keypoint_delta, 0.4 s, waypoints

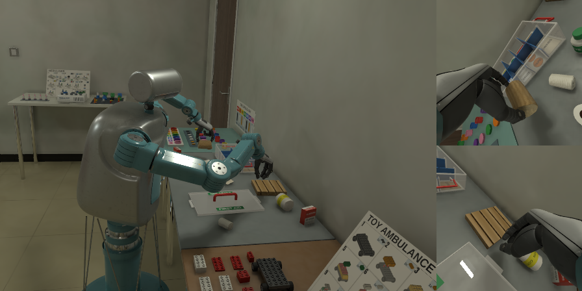R 231 590 1460, -9 98 17, 88 0 47, 8, tips 15 35 124, 21 58 126, 4 59 125. L -40 575 1917, -4 98 20, -98 0 -18, 43, tips 15 -7 124, 15 -86 125, 6 -44 69. Base. Camera 1482, 2 30 95, 100 -7 0

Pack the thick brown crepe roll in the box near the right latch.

R500500500504500502496500498t500500500i500500500m500500500 L589480461503499500494500499t500497500i500502500m500500502 B500500500
